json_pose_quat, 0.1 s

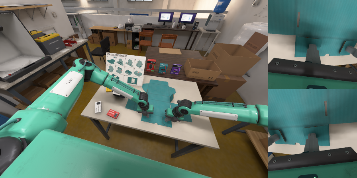R 479 -152 22, -1 28 -96, 0 -96 -28, 0. L 479 -9 22, 0 -27 -96, 1 -96 27, 0. Base. Camera 133 18 679, 67 16 -73, 24 -97 0
{"right": {"position": [0.479, -0.152, 0.022], "rotation": [0.141, -0.990, 0.000, 0.004], "gripper": 0.000}, "left": {"position": [0.479, -0.009, 0.022], "rotation": [0.138, 0.990, 0.004, -0.002], "gripper": 0.000}, "base": [0.000, 0.000, 0.000]}

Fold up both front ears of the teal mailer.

{"right": {"position": [0.480, -0.162, 0.042], "rotation": [0.105, -0.995, 0.000, 0.003]}, "left": {"position": [0.479, -0.001, 0.039], "rotation": [0.105, 0.994, 0.005, -0.004]}}
